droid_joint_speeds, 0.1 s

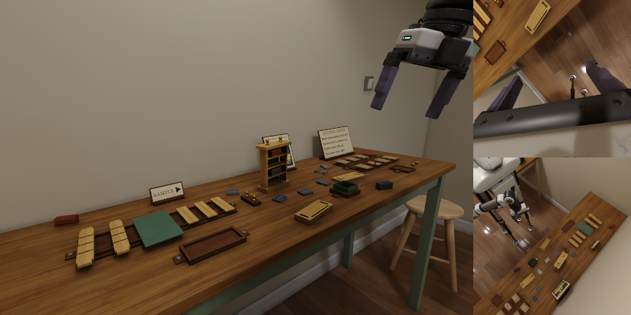R joints 94 109 -43 127 -51 98 75, 521 -76 1113, 25 8 -97, -42 -89 -18, 110. Torso joints 553. Base. Camera 324 428 1142, 82 -52 -25, -55 -84 -4

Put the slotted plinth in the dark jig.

[-0.07, 0.08, -0.15, -0.27, -0.52, 0.05, -0.36, 0.00, 0.000, 0.000, 0.000, 0.00]
